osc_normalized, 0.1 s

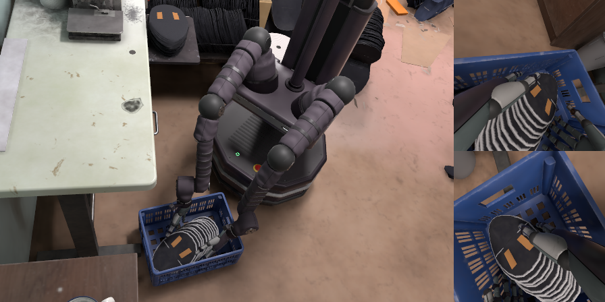R 646 -1 135, 28 80 -54, 9 -58 -81, 55, tips 77 99 97, 36 162 105, 6 176 110, -25 165 105, -53 137 92. L 615 32 130, 15 -89 -43, -66 -41 63, 53, tips 77 -100 97, 36 -163 105, 6 -172 116, -25 -162 110, -53 -138 92. Camera 1282 322 1739, -56 -23 -80, -58 80 17

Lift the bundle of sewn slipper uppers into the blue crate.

[0.004, 0.003, 0.094, 0.000, 0.000, 0.000, 0.04, 0.000, 0.000, 0.000, 0.000, 0.000, 0.000, 0.000, 0.000, 0.000, 0.000, 0.000, 0.000, 0.000, 0.000, 0.000, -0.001, -0.004, 0.092, 0.000, 0.000, 0.000, 0.08, 0.000, 0.000, 0.000, 0.000, 0.000, 0.000, 0.000, 0.000, 0.000, 0.000, 0.000, 0.000, 0.000, 0.000, 0.000]
